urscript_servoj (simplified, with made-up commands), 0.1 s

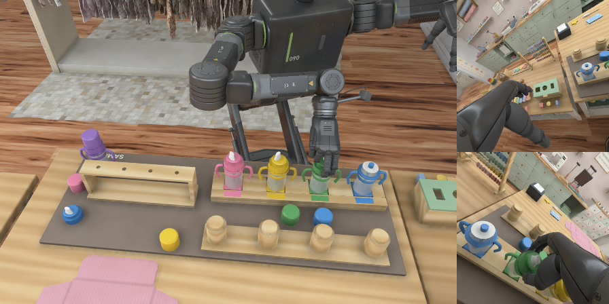R joints 102 34 -95 119 58 -95 103, 475 -112 139, 0 0 -100, 94 -33 0, 45, tips 14 17 124, 25 76 125, 6 78 125, -10 43 56, -22 42 51. L joints 117 63 -63 126 92 -104 62, 375 245 351, 0 0 -100, -100 0 0, 96, tips 15 12 123, 21 -106 124, 4 -106 125, -13 -107 122, -28 -104 102. Torso joints 228. Base. Camera 1028 -556 855, -67 20 -71, 30 95 -1
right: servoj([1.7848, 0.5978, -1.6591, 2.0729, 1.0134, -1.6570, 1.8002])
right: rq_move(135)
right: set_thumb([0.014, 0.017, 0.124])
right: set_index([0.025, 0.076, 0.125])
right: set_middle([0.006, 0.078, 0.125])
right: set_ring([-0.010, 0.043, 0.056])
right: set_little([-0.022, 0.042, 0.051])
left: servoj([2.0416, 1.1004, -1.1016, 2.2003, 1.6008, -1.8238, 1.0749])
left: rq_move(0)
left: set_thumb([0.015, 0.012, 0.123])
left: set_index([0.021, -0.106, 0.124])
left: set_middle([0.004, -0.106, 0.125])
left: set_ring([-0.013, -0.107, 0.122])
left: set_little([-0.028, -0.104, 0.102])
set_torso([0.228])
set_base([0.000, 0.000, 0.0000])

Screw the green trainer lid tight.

right: servoj([1.7832, 0.5373, -1.6603, 2.0277, 1.0516, -1.7621, 1.9585])
right: rq_move(174)
right: set_thumb([0.019, 0.055, 0.112])
right: set_index([0.022, 0.057, 0.120])
right: set_middle([0.006, 0.058, 0.119])
right: set_ring([-0.011, 0.043, 0.055])
right: set_little([-0.022, 0.041, 0.051])
left: servoj([2.0398, 1.1017, -1.1020, 2.2022, 1.6006, -1.8222, 1.0756])
set_base([0.000, 0.000, -0.0005])
